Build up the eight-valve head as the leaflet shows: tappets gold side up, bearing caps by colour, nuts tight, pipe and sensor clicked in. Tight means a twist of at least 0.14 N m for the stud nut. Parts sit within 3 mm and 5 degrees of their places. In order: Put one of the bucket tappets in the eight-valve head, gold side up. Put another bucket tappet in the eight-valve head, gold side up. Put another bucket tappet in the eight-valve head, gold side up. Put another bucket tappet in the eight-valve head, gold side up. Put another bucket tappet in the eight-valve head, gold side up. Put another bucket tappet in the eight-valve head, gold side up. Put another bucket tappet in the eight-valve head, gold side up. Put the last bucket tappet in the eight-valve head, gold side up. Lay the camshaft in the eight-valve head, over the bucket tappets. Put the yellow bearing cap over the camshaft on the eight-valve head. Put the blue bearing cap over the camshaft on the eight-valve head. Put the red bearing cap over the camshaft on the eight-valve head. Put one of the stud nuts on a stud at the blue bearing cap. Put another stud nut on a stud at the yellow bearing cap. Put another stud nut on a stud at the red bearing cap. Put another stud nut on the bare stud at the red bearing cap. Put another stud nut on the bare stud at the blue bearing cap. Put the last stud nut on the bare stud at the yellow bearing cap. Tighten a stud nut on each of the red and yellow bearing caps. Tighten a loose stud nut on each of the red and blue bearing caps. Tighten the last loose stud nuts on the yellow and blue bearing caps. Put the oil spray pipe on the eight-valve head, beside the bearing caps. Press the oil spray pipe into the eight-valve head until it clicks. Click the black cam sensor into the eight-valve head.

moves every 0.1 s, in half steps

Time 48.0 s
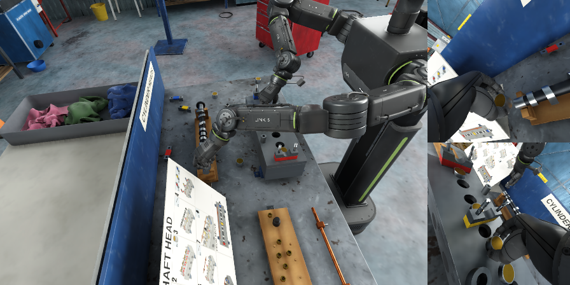C548 R543663435500600500417500444023t514520604i520556606m505556605r491535547l482535543e565590519 L480663373500600500593500537023t513479605i520444605m505443605r492464547l482465542e572602355

R502496501t500499500i500499500m500499500 L505496503
Ri500501500m500501500 L517490518500502500500
R503492502t500501500i499500500m500500499 L533480541
R502474504t500501500i500501500m500501500 L554468570500506500500
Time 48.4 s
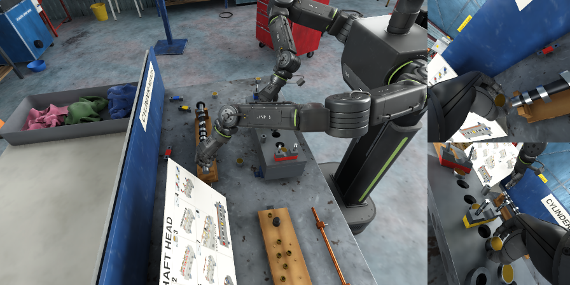C548 R543663435500600500417500444027t514517605i520557606m505557605r491535547l482535543e565589519 L482662375500600500593500537023t513479605i520444605m505443605r492464547l482465542e572600354

R497452512500502500500t500499500i500501500m500501500 L575458596500508500500
R479430532500506500500t500494499i500510499m500508500r500500501l500500501 L588450614500510500500e512446501
R461414555500512500500t499491499i500511499m500510500r500499503l500499503 L594444625500510500500e509444511
R445402579500516500500t499495500i500508499r500499506l501497504 L598444630500510500500e506444523
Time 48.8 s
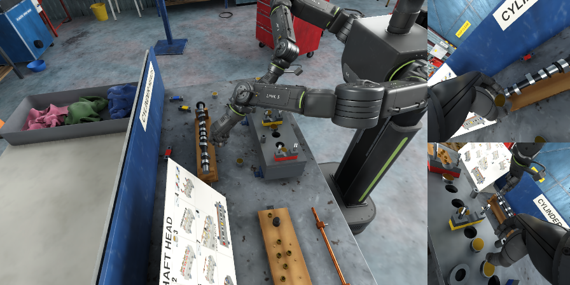C548 R539651441500600500415500447042t513511604i520566605m505565605r492534549l481534544e569584524 L496654394499600500595501532023t513479605i520444605m505443605r492464547l482465542e575592353

R435400594500518500500l501498504 L600444632501510498500e503448531
R423416608500520500500l500500502 L600444632499510497500e499450540
R417442618500522500500r500499502l500500501 L600444632499510497500e499448552
R412484621500524500500r500500502l500500501 L601452633499510497500e502436569
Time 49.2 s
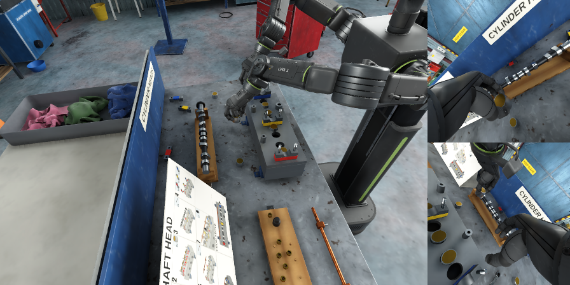C548 R526639458500600500410500457044t513511604i520568605m505567605r492533553l482533548e578581535 L511645415499600500596501527023t513479605i520444605m505443605r492464547l482465542e575584359

R412524621502524501500l501499502 L603464634501512498500e505428585
R416560619502524501500r500500502l500500501 L603486634501512498500e505434600
R419582614502522501500l500500501 L603508634500510500500e498456604
R421594611502522501500l500500501 L601534630500510500500e490484609
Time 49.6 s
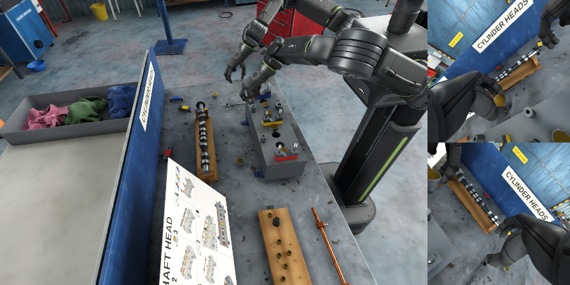C548 R512648477500600499405500468044t513511604i520568605m505567605r492533555l482533549e580587542 L527644437499600500598501521023t513479605i520444605m505443605r492464547l482465542e576573373

R422598606502522501500 L597552625501510498500e484506607
R422600606502522501500e487564508 L585560607501510498500e480528595
R422600606502522501500e483568503 L571560588501508498500e473550573
R422600606502522501500e479566496 L549556559e468566544
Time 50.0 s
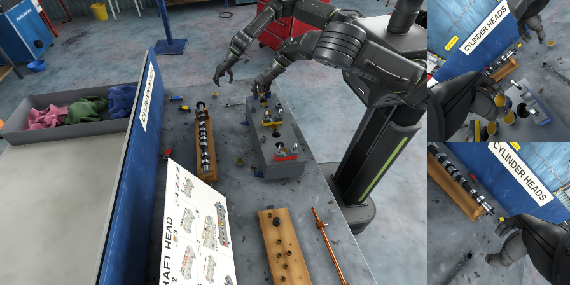C548 R501662493501600500402501479044t513511604i520568605m505567605r492533556l482532550e579597544 L539652453500600500599500516023t513479605i520444605m505443605r492464547l482465542e573576389

R426598604502522501500e476560486 L529552532e469568520
R434594591502518501500e473556479 L514536512e478552507
R444586576501516503500e475550476
R465576549
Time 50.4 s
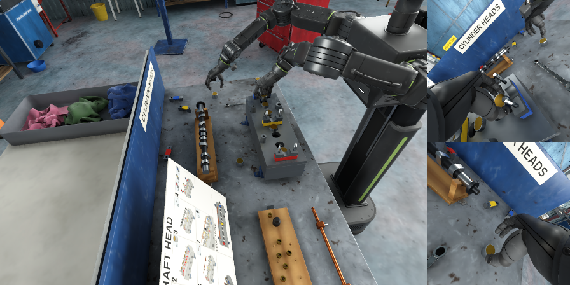C548 R489677508501600499401501489044t513511605i520568605m505567605r492533556l482532550e575605542 L542659458500600500599500515023t513479605i520444605m505443605r492464547l482465542e569584391

R482566527
R494546508
hold
R501508498
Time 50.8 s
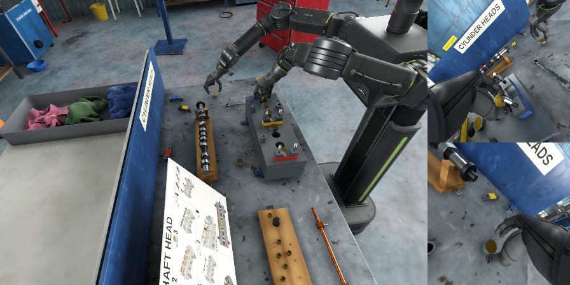C548 R486686512500600499400500492044t513511604i520568605m505567605r492533556l482532550e573610540 L542659458500600500599500515023t513479605i520444605m505443605r492464547l482465542e569585391

R502502497502500501500
hold
hold
hold
hold
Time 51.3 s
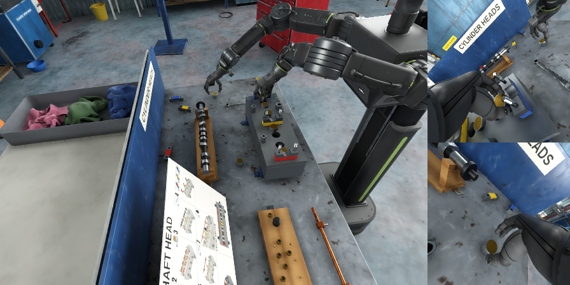C548 R486686512500600500400500492044t513511605i520568605m505567605r492533556l482532550e573610540 L542659458500600500599500515023t513479605i520444605m505443605r492464547l482465542e569585391

hold
R503496495
L501500498
hold
hold
L502498497
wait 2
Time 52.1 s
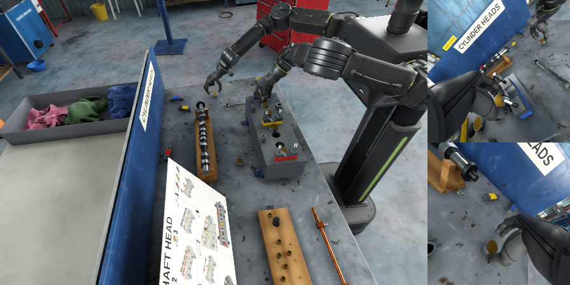C548 R486686512500600500400500492044t513511605i520568605m505567605r492533556l482532550e573610540 L542659458500600500599500515023t513479605i520444605m505443605r492464547l482465542e569585391

R506506499 L502506497
R506516499 L502514497500502500500
R506524502500502500500 L503520499
R504524501t500503500i500497500m500497500 L503520499e492522502
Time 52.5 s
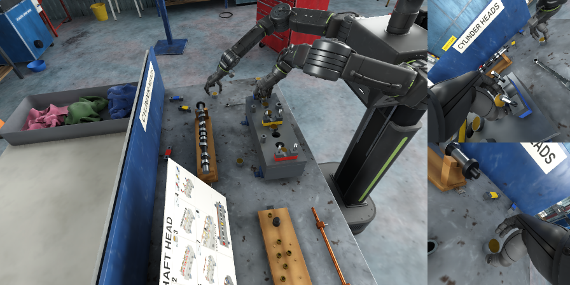C548 R487688512500600500400500492044t513511605i520568605m505567605r492533556l482532550e573611540 L542661457500600500599500515023t513479605i520444605m505443605r492464547l482465542e569586391

R504518501t500505500i500495500m500495500 L503514499e491522499
hold
R504504498t500505500i500495500m500495500
Rt500504500i500496500m500495500
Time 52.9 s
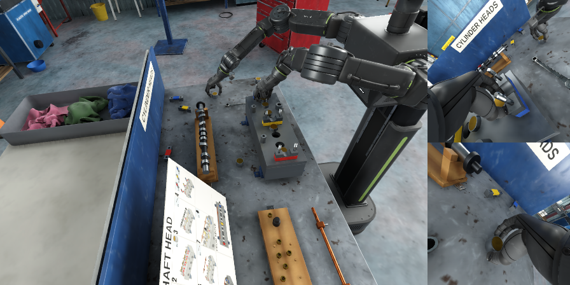C548 R487691512500600500400500493034t513516605i520562605m505562605r492533556l482532550e573612539 L542663458500600500599500514023t513479605i520444605m505443605r492464547l482465542e568588391

R504500498t500504500i500496500m500495500
Rt500504500i500496500m500495500
Rt499504500i500496500m500495500
Rt499499500i500496500m500501500
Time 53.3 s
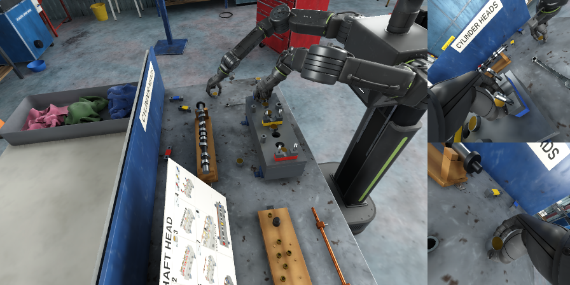C548 R487691512500600500400500493026t513519605i520557605m505558606r492533556l482532550e573613539 L542663458500600500599500514023t513479605i520444605m505443605r492464547l482465542e567588391

Ri500496501 Lt500481494
Rt500506499i500499500m500497499
Rt501514497i499497499m500493498r500500498l501501498 Lt500490498i499505499m500505499
Rt501513498i499498499 Lt501500500i500499500m500501500
